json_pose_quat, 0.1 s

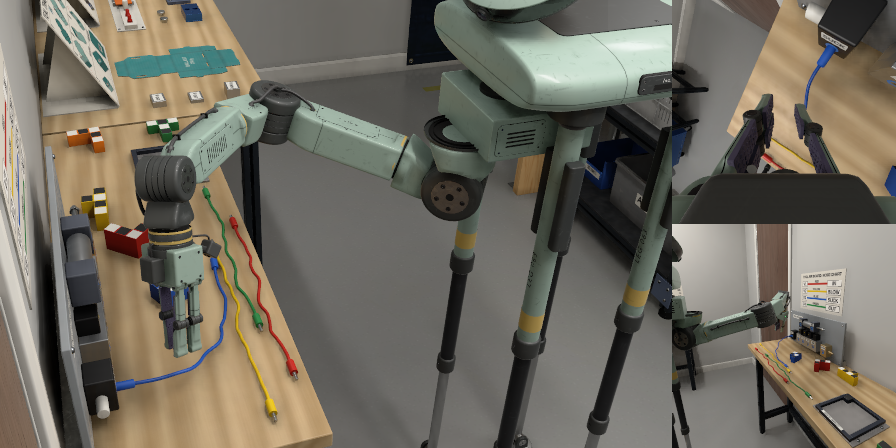R 771 192 128, 7 37 -93, 49 -82 -29, 27. Base. Camera 860 1127 973, -28 -78 -57, -95 32 2
{"arm": {"position": [0.771, 0.192, 0.128], "rotation": [0.175, -0.951, -0.243, -0.080], "gripper": 0.027}, "base": [0.000, 0.000, 0.000]}

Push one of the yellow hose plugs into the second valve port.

{"arm": {"position": [0.749, 0.199, 0.128], "rotation": [0.158, -0.927, -0.330, -0.078]}}
